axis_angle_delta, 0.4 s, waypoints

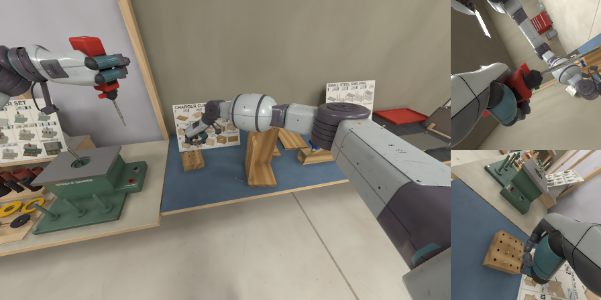R 873 13 923, 27 -2 -96, 9 100 0, 0, tips 24 46 134, 27 67 136, 9 56 79. L 700 152 1351, 70 -71 -2, 71 70 -11, 0, tips 13 -57 141, 27 -38 131, 8 -44 97. Base. Head -11 41. Camera 203 -17 1442, 74 -14 -66, -19 -98 0

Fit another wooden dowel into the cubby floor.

right position: -3.6 -12.3 8.1; rotation: 0.01 0.13 -0.99 4.1; thumb: 0.1 0.9 -0.4; index: 0.1 -0.7 -0.4; middle: 0.0 0.0 0.1
left position: 0.0 0.0 0.0; rotation: 0.71 0.70 0.08 0.4; thumb: 0.4 -1.8 -0.8; index: -0.1 0.3 -0.3; middle: 0.0 0.5 -0.5
base: 0.0 0.0 0.0
